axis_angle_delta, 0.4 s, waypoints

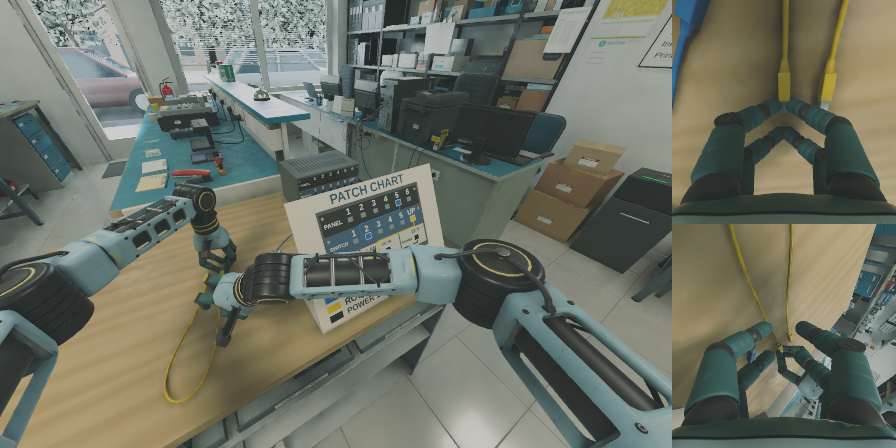R 429 256 926, 27 70 -66, -8 70 71, 23, tips 19 -20 131, 19 20 131, -19 20 131, -19 -19 131. L 599 343 854, 0 0 -100, -30 95 0, 1, tips 19 9 130, 19 -9 130, -19 -5 130, -19 5 130. Base. Camera 141 4 1352, 80 2 -60, 2 -100 0

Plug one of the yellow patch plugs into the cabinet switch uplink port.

right position: -0.1 0.2 -0.4; gripper: 2.3; thumb: 0.0 -0.1 0.0; index: 0.0 0.1 0.0; middle: 0.0 0.0 0.0; ring: 0.0 0.0 0.0
left position: -1.7 -0.7 1.8; rotation: -0.94 -0.23 -0.25 7.1; gripper: 0.0; thumb: 0.0 -2.2 -1.2; index: 0.0 3.3 -2.3; middle: 0.0 3.1 -2.3; ring: 0.0 -3.1 -2.3
base: 0.0 0.0 0.0
